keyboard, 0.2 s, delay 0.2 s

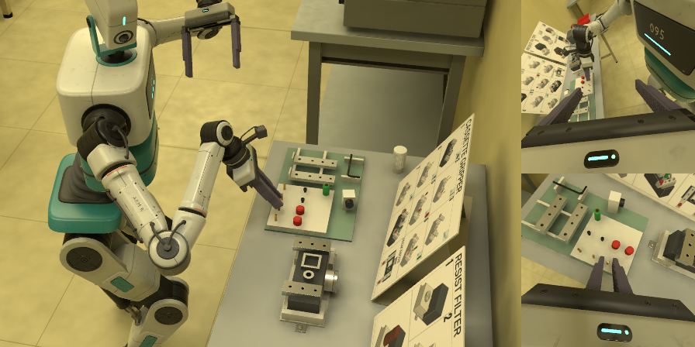R 20 1223 1326, 54 84 4, 8 -1 -100, 20. L -144 1008 1607, 5 63 -77, -93 32 20, 128. Base. Camera 1269, -1 65 76, 100 2 0

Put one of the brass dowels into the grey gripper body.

R> d2 f4 s1 i1
